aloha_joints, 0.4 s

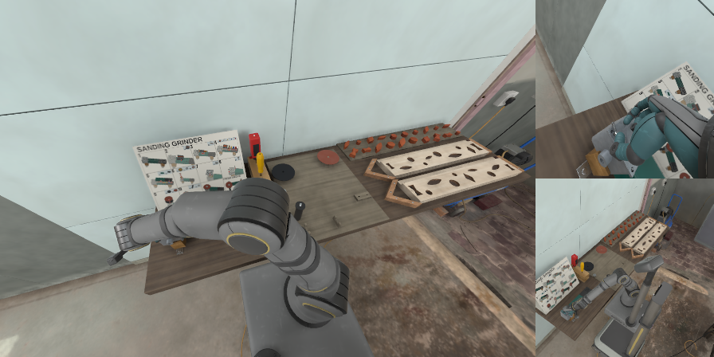R joints -54 26 10 99 -51 37 79, 344 423 113, 0 0 -100, 93 36 0, 9, tips 15 24 90, 15 54 91, 5 36 63. Torso joints 586. Base. Camera 14 139 675, 63 -17 -76, -27 -96 0
[-0.948, 0.450, 0.182, 1.728, -0.888, 0.650, 1.371, 0.11, 0.015, 0.024, 0.090, 0.015, 0.054, 0.091, 0.005, 0.036, 0.063, 0.586, 0.000, 0.000, 0.000]

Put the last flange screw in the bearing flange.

[-0.978, 0.489, 0.159, 1.715, -0.917, 0.659, 1.444, 0.11, 0.015, 0.024, 0.090, 0.015, 0.054, 0.091, 0.005, 0.037, 0.063, 0.586, 0.000, 0.000, 0.000]
